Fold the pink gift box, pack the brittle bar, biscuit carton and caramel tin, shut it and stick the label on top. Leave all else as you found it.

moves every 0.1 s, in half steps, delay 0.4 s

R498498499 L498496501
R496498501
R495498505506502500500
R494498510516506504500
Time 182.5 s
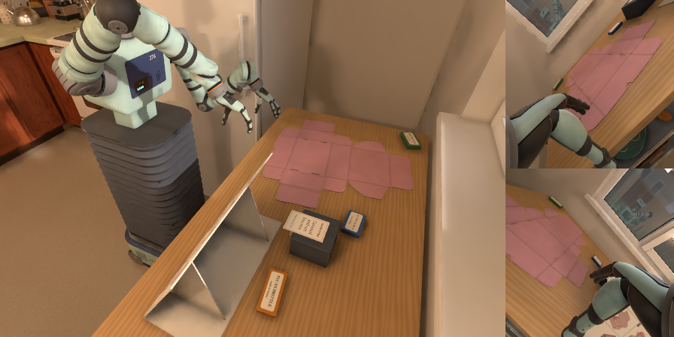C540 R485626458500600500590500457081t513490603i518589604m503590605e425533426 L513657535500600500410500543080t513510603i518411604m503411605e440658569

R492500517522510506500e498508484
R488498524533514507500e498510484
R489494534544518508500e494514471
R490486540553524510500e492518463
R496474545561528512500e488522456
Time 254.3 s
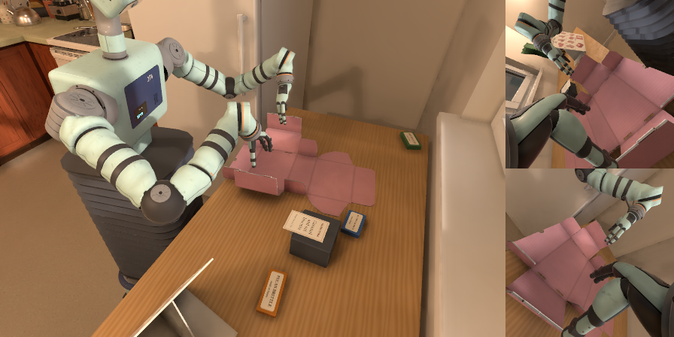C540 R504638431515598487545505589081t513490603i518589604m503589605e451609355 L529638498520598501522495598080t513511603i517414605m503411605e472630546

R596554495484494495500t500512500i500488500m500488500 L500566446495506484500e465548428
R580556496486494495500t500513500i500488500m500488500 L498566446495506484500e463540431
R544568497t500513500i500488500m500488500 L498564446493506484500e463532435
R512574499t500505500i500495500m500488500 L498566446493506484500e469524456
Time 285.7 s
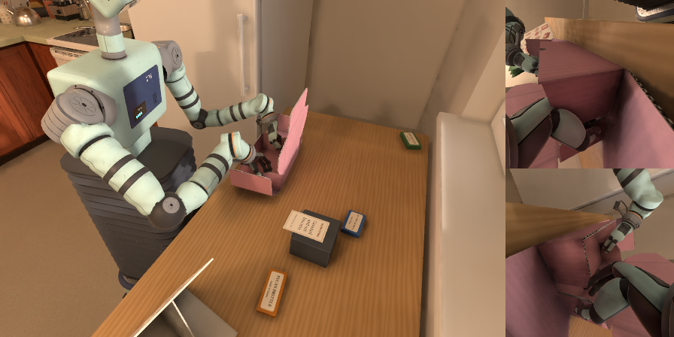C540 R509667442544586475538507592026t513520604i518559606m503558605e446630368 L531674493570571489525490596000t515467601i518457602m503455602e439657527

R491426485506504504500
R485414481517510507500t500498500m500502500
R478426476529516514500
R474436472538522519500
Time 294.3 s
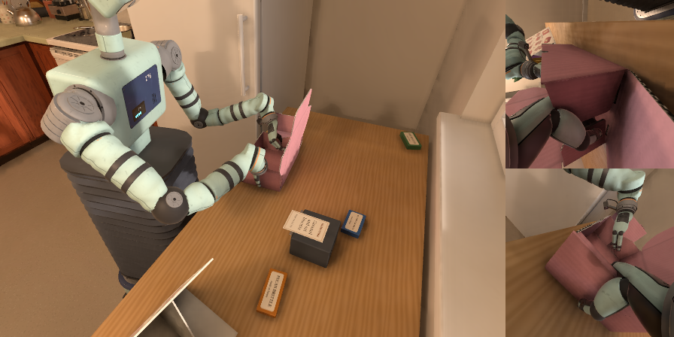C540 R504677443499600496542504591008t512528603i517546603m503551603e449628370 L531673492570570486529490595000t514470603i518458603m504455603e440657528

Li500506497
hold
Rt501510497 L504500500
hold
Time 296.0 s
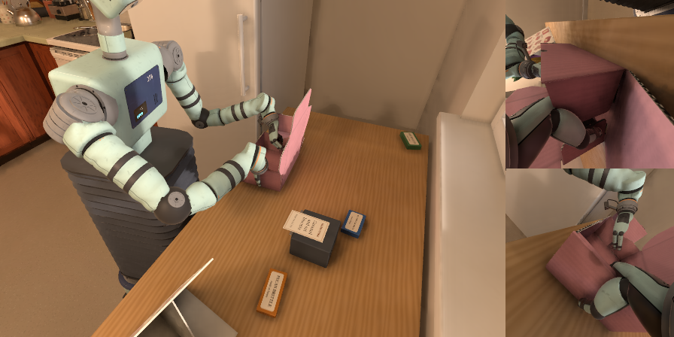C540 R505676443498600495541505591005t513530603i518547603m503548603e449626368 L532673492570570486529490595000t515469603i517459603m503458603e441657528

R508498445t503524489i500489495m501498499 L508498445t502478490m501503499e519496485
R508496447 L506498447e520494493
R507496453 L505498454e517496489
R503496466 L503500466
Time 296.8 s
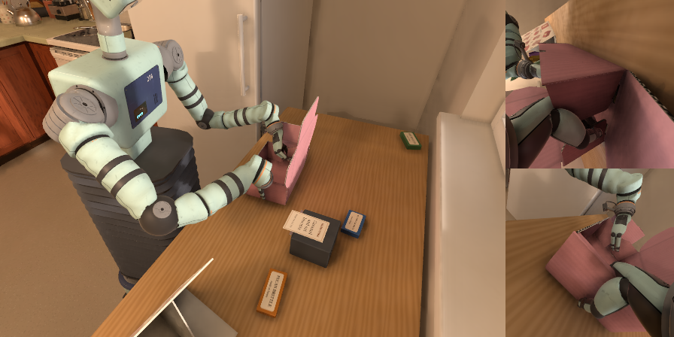C540 R508675423499600496541505591005t513530604i517546603m504547603e444624357 L535673472570570487529490595000t515469603i517459604m504458604e447656523

hold
Lm500502499
R498496500
hold
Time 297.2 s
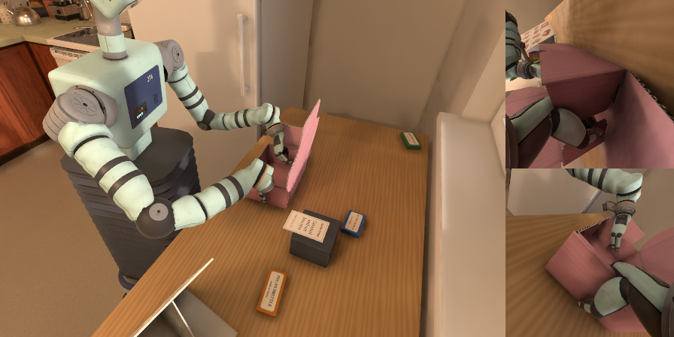C540 R508675421499600495542505591005t513530604i517546603m504547603e444624357 L535673470570570486529490595000t515469603i517459604m504458604e447656522

R496494500
hold
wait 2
R498502502t505533482i499482491m500495498 Lt501489496i499508496m500501500
R498508502504502500500t506535479i499481489m500494497 L496496500t499500500i500501500m500501500
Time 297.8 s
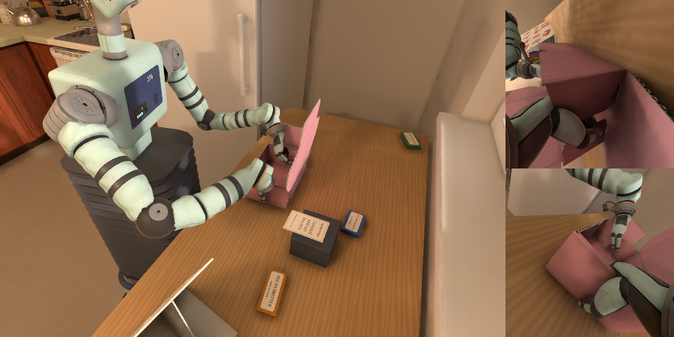C540 R508675421499600495541505591005t513530604i517546603m504547603e443623357 L535673470570570486529490595000t515469603i517459604m504458604e447656522

R498512502t506536479i499479488m500492497 L490484503t500501500i500499500m500499500
R498512502502502498500i499478488m500491497 L482470503t500501500i501498500m500498500
L478464504t500501500i500498500m500497500
Rm500491496 L478458504t500499500i500500499m500499500
L480432503t500505500i500494500m500493500e513494509
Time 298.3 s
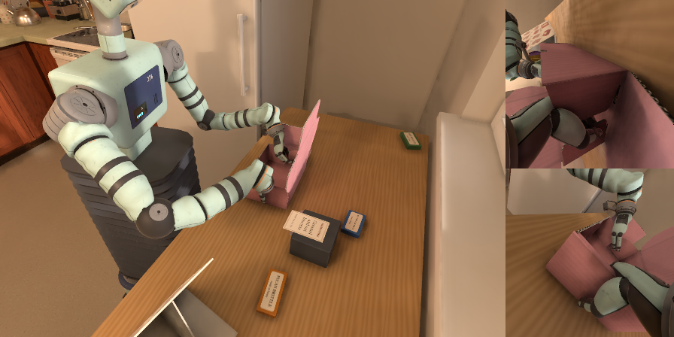C540 R508677421498600496542504591004t513531603i517546604m504548603e443625357 L535672470570570486529490595000t514471604i517458604m504458604e447656522

L484410503500500502500t499511500i500486501m500486501e531484512
L497420508497498514500t499512500i500484502m500485501e551474518
L509442517496496528500t499508500i500488501e566464523
L518460523495496538500t499502500e570456525
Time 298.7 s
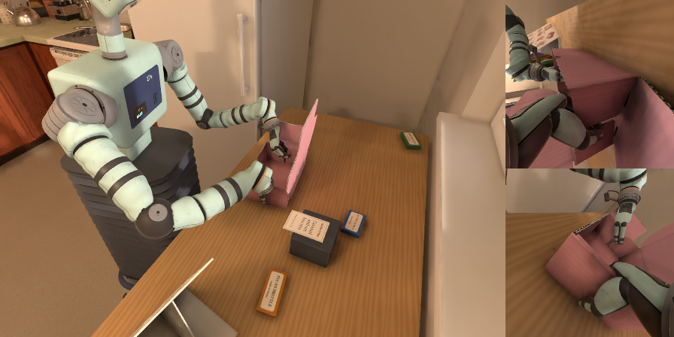C540 R508677422499600497543503590003t512531604i517546604m503547603e443625357 L530664471570570487528490595003t514472604i517457604m504455604e447655525

L522470524493496545500m500498500e568450525
L524472526493494547500e564448523
L524474528493494545500
L526474530491494543500
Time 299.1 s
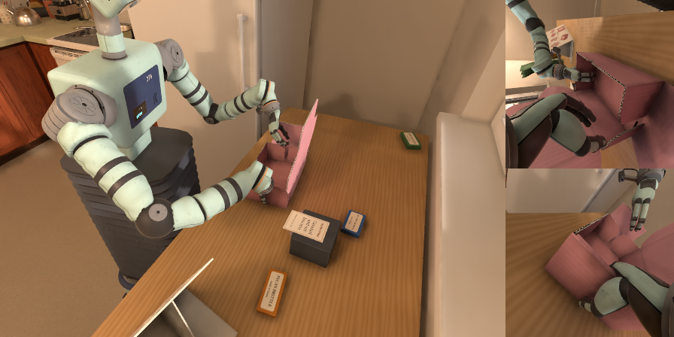C540 R508677422499600497543503590003t512531604i517546604m503547603e443625358 L530649474559579486527496596029t513483604i518441605m504440605e460648530

L529474540491490541500
L537476563487484535500
L542484583484480527500t500501500i500498500m500499500
L541516587480486524500
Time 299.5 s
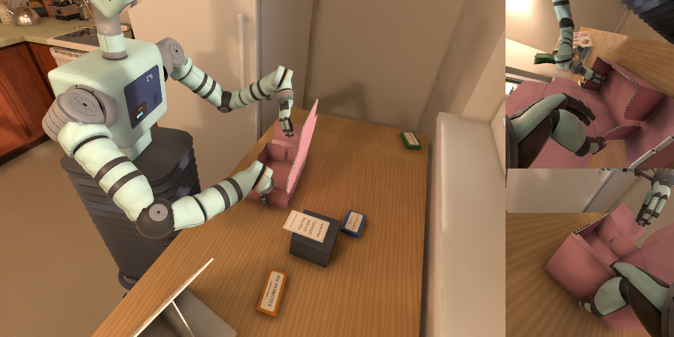C540 R508677422499600497543503590003t512531604i517546604m503547603e443625357 L534644480529594483522510597030t513482604i518440605m504439605e472636535

L534544576476494524500
L519534545483498515500
hold
L498500498
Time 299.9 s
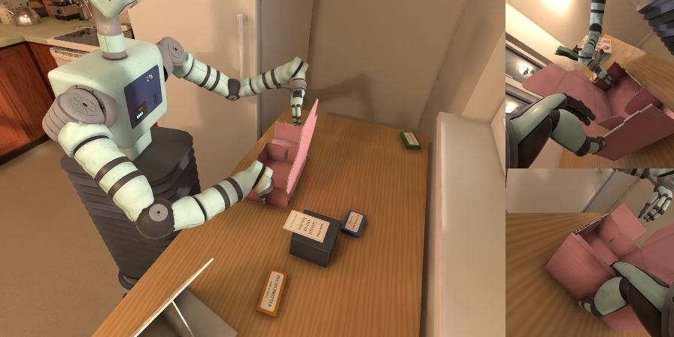C540 R508677422499600497543503590003t512531604i517546604m503547603e443625357 L542641495507596474507526596031t513482604i518439605m504439605e477628542

hold
L498502498t500503500i500498500m500498500
L492518501492502499500
L486536501482504499500
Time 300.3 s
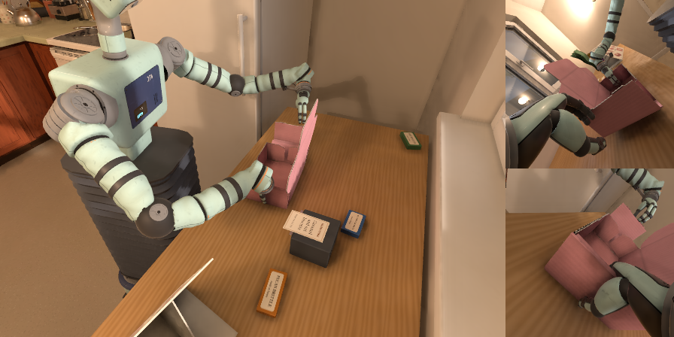C540 R508677422499600497543503590003t512531604i517545604m503547603e443625357 L546647503498593464503536593032t513483604i518438605m504438605e479626541

L484546501478506502500
L484544499478506502500t500503500i500497500m500497500
L485524487486506501500t500504500i500496500m500495500
L486502475492508501500
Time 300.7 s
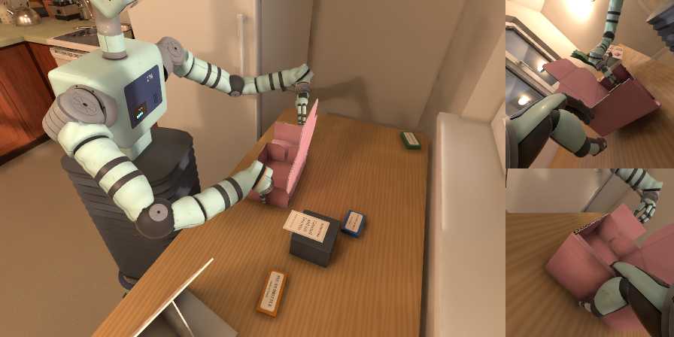C540 R508677422499600497543503590003t512530604i517545604m503547603e443625357 L545650503499592460504540592036t513485604i518436605m504437605e477628541

L488492471494510500500
L486492467494510500500t500502500i500498500m500498500
L481484455494510500500t500503500i500497500m500498500e498514476
L474478444494510500500e492520475
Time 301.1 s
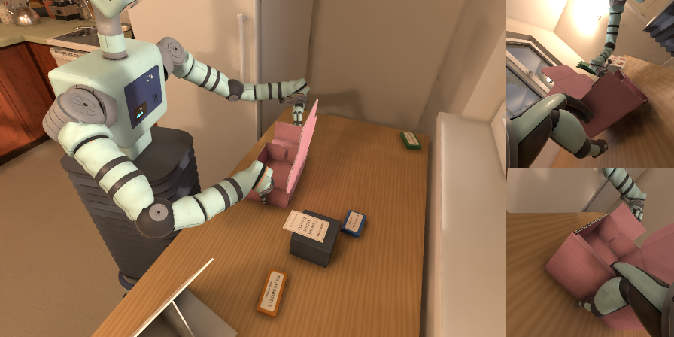C540 R508677422499600497543503590003t512530604i517545604m503547603e443625357 L542658501495585448507552585042t512488604i518433605m504433605e477630538

L469480436494508500500i500496500m500498500
L469488436496508502500t500502500m500498500
L472498440498510502500i500496500m500498500
L476504446500508500500t500502500i500496500m500498500
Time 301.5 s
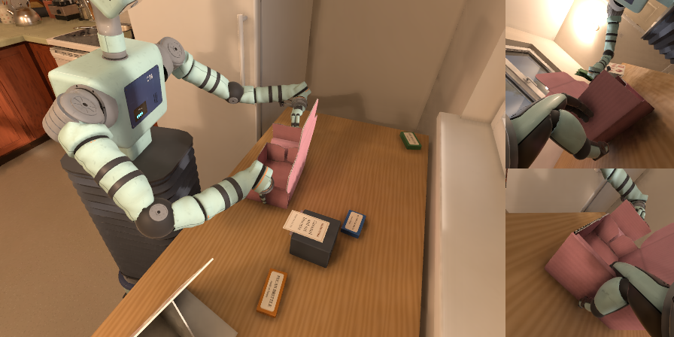C540 R508677422499600497543504590003t512530604i517545604m503547603e443625357 L538655492491583444514556581047t512491604i518431605m504430605e476633534

L481510455508506497500
L483512463516504495500
L486516471520502495500i500501500
L488520477524502494500i500502500m500499500
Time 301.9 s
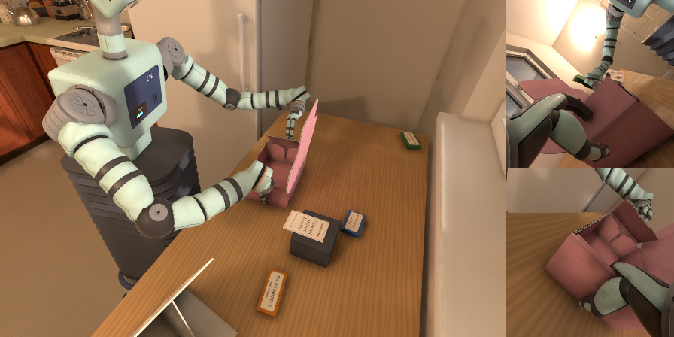C540 R508677422499600497543503590003t512530604i517545604m503547603e443625357 L532654479486581443519558579052t512493604i518427605m503428605e473638529

L493520482529504492500
L495516486531506490500t500499500i500503500m500501500
L497518492527506492500m500502501
L498522496524502494500i500503500m500500501
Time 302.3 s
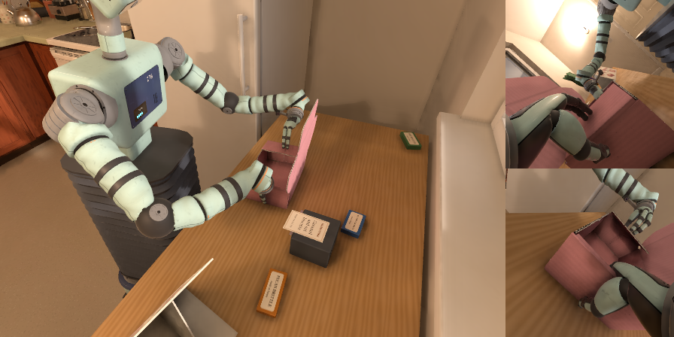C540 R508677422499600496543504590003t512530604i517545604m503547603e443625357 L529658472488588454522547585055t512494604i518425605m503427605e472639526

L498520500516500495500t501491500i500505500m500502500e499504486
L498516502510500497500
L498516500508500497500t501492500i500505500m500503499
L500514500506500498500t500493500i500505500m500503500
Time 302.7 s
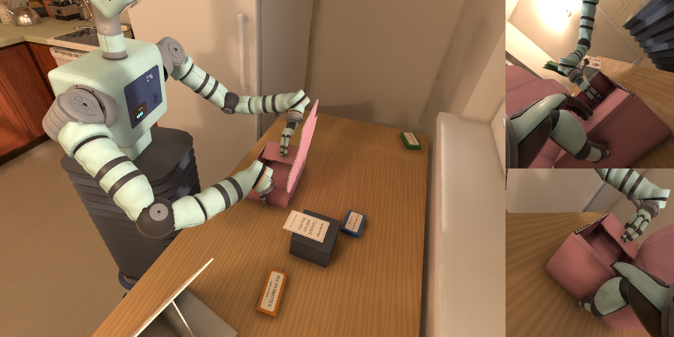C540 R508677422499600496543504590003t512530604i517545604m503547603e443625358 L528663470492596475528526592053t512493604i518428605m503427605e474638525

L500512500t500492500i500505500m500503500
Rt507536478i499478487 L500510502t500492499i500505500m500503500
L500510502t501490499i500505500m500504500
L498510502t501489499i500506500m500504500
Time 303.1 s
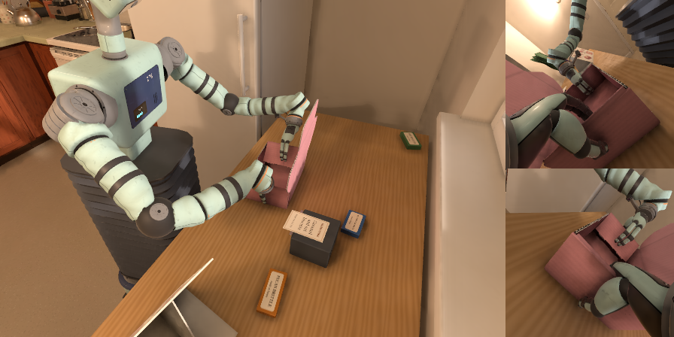C540 R508677422499600496543504590003t512530604i517545604m503547603e443625358 L529667471495598483529518594044t513488604i517433605m503429605e473639523

L498510502t501489498i500506499m500505499
L500510502t501488498i500507499m500505500
L500508500502500500500t501487498i500507499m500505500
L498506500506500500500t501487498i500508499m500504500
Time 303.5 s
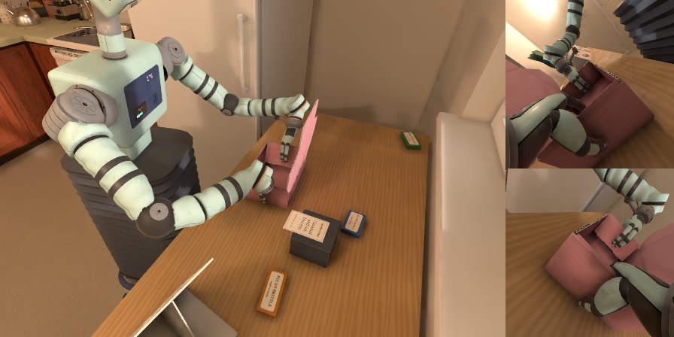C540 R508677422499600496543504590003t512530604i517545604m503547603e443625358 L529670471495598483529517594036t513484604i517437605m504433605e473639523

L498504502506500498500t501486497i500509498m500504499
L500506502506500498500t501485497i500511498m500505499
L500506502506500500500t501485496i500512497m500506498
L500506502506500500500t501485496i499512497m500506499
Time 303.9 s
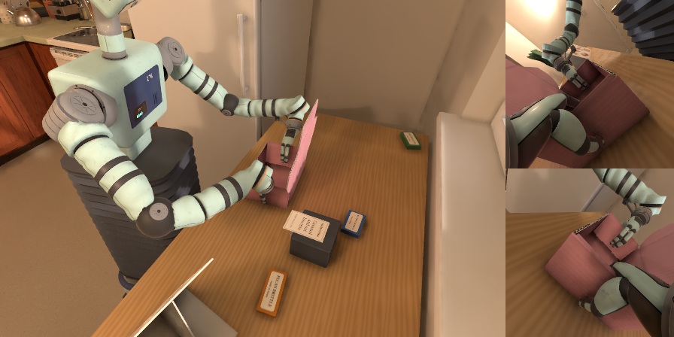C540 R508677422499600496543504590003t512530604i517545604m503547603e443625358 L529671472495599485529516594027t513479604i518441605m504439605e473639523

L498508502510504497500t501485495i499513496m500507498
L498512500516506495500t501485495i499513496
L498514498518506493500t502485495i500513496m500506498
L498514498516506495500t501485495i500512497
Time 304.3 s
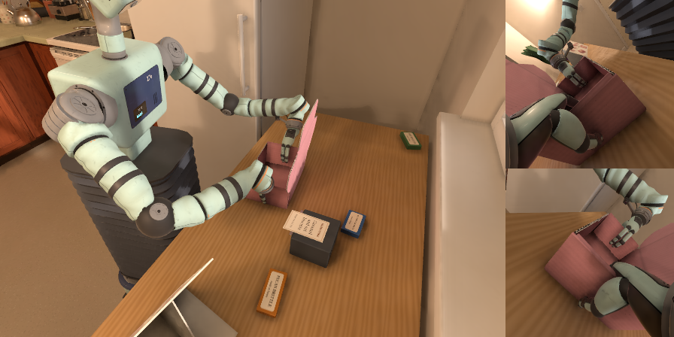C540 R508677422499600496543504590003t512530604i517545604m503547603e443625358 L530672473497599489529511595020t513474603i518443605m504441604e474639524

L498512500510504497500t501484495m500503500
Lt501482494i500510497m500503500
Lt502482493i500511496m500503500
Lt502480492i500513495m500505499
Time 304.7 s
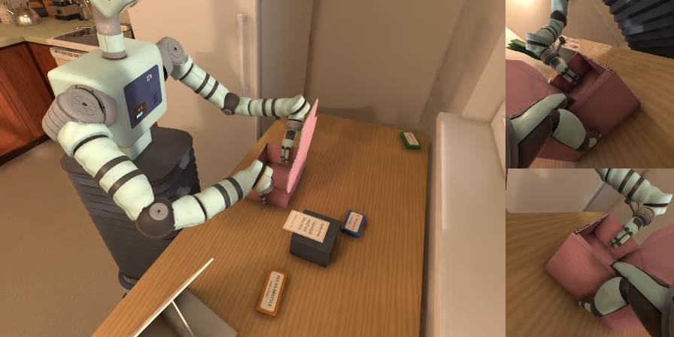C540 R508677422499600496543504590003t512530604i517545604m503547603e443625358 L530673474501600500533499595010t513471602i517449603m503447603e475638523

Lt502480491i499514495
Lt502479491m500505499
L496506496t502478490i499513495
L496508496t503477489m501504498
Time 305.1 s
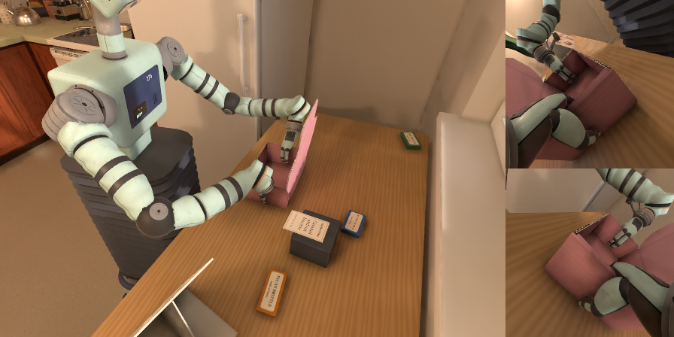C540 R508677422499600496543504590003t512530604i517545604m503547603e443625358 L530674475502600504534496594006t513468602i518451603m503449603e475637523

L498516496t503478490
L498526498t502482492i499510496m500502499
L496530498t502484494i498507497m500501500
L496528498t502486495i498506498m500499501
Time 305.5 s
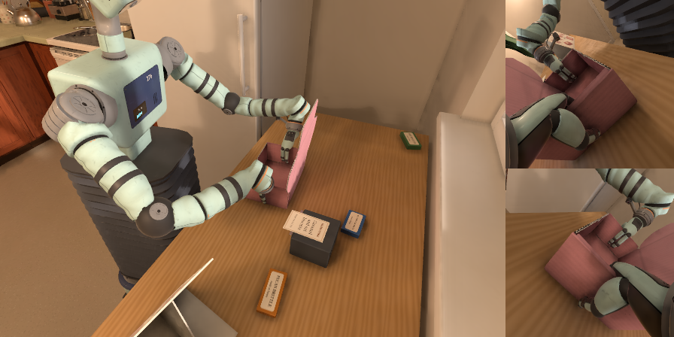C540 R508677422499600496543504590003t512530604i517545604m503547603e443625358 L530674475502600504534496594004t513468602i518452603m503451603e475637523

L496528498t502488496i499505499
L498532498t502489496i500504499
L498536500m500499500
R498508496 L496538502t501489496i500503499
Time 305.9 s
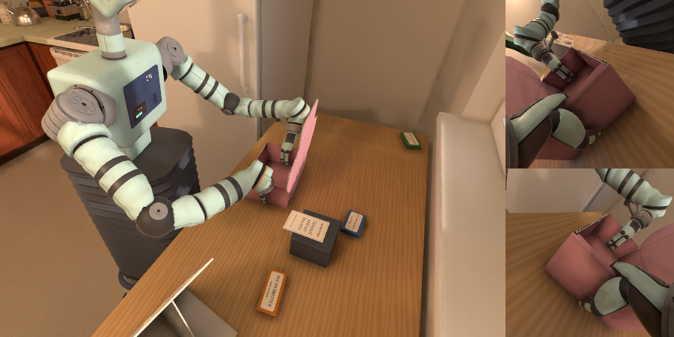C540 R508677422499600496543504590003t512530604i517545604m503547603e443625358 L530676474502600503534496594005t513469603i517453603m504451603e475638522

L496536502i500502499
hold
Lt501489497
hold
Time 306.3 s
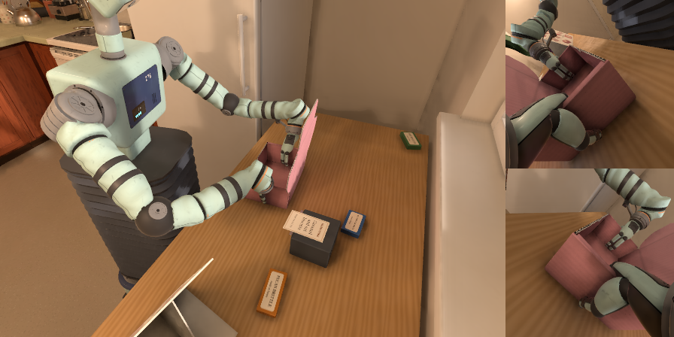C540 R508677422499600496543504590003t512531604i517545604m503547603e444625358 L530677474503600504534495594006t513471603i518454603m504450603e474638521

R504500500500500500500 L504500500500500500500i500501500
hold
Lt501489496i500504499m500501500
hold
hold
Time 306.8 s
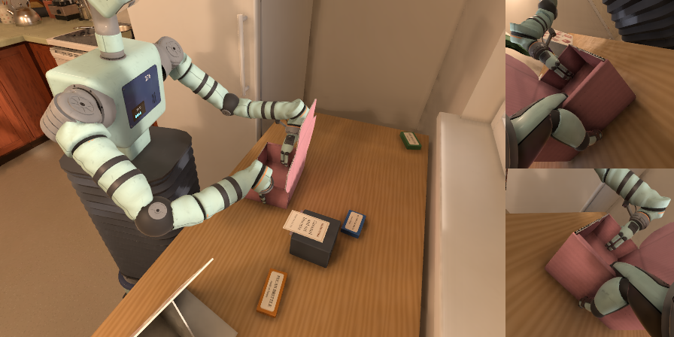C540 R508677422499600496543504590003t512530604i517545604m503547603e444625358 L530677474503600504534495594007t513471603i518453603m504449603e475638521

R498496500500500500500 L498496500500500500500
hold
Lt501488496i499505498
hold
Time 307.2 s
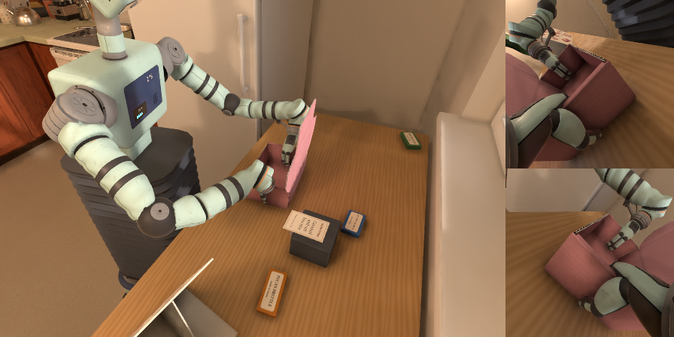C540 R509677422499600496543504590003t512530604i517545604m503547603e444625358 L531677474503600505534494594006t513471604i518453604m504450603e475638522

hold
Rt504522490i499487493m501496498 Lt500494498i500503499
Rt500502500i500499500m500499500 Lt500499500i501500500
Rt500499500i501501500m500501500 Lt500501500i500499500m500499500
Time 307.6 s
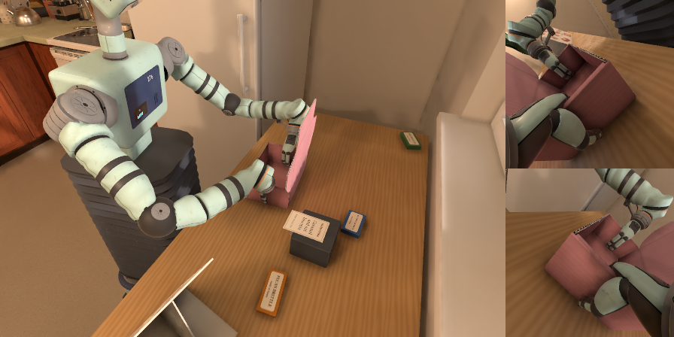C540 R509677422499600495543505590003t512530604i517545604m503547603e444624358 L532677474504600505533494594006t513470603i517453604m504450603e475638522

Rt501499500i502501500m500502500 Lt500501500i500498500m500498500
Rt501499500i501502500m500502500 Lt500502499i500498500m500497500
Rt500499499i500502500m500503500 Li500498500m500499500
Rt500495500i500507501m500506501
Ri500507501m500506501
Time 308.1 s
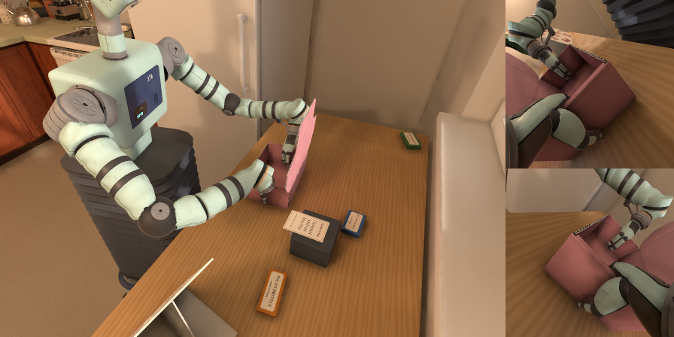C540 R509677422499600496543505590007t512528604i517547604m503548604e444624358 L531677474503600505534494594009t513472604i518451604m504450603e475638522

Rt501497500m500504501 Lt500502501i500498501m500499501
Ri500502500 Lt500503501i500497501m500497501
R496496498502498500500t501497500i500504500m500504500 L496494502498500502500t500506501i500493501m500494502
R494488496504496500500 L492482503496502504500m500494501
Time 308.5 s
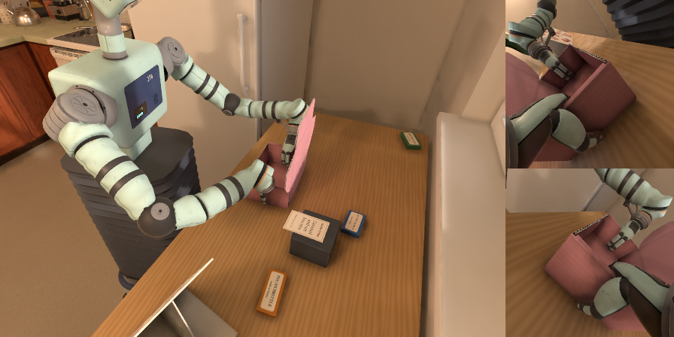C540 R509677422499600496543505590015t512525604i517552605m503553604e444624358 L531677474503600505534494594012t513473603i518449604m504448603e475638522

R494468496502496500500t500495500i500505500m500505500 L492460503496500502500t500505501i500494501m500494501
R496434498500500498500t500490500i500509500m500509500 L494428500498498498500t500509500i500491500m500491500
R498408500497504492500i500509500m500509500 L494408500498494494500t500510500i500490500m500491500
R496402502495510486500t500493500 L494402500493490486500
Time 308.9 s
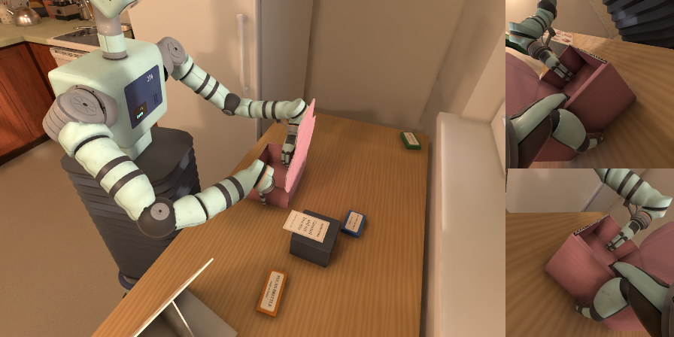C540 R509676421499600497542504591022t513522604i517557605m503557605e443624357 L531676474502600504534495594020t513477604i518445605m504444605e475638523

R496422502495510486500 L496420500493490486500e503492520
R496460502497506492500 L496458500i500499500e502498504
R498488500 L500488500498498498500
hold
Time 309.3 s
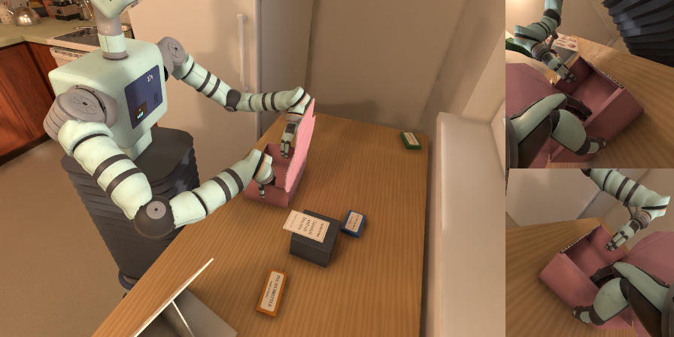C540 R508661421503600495544503590040t513513604i517566605m503566605e445616352 L530660474506600502531496595039t513486604i518434605m504435605e476634529

hold
hold
hold
R496498500 L494496500
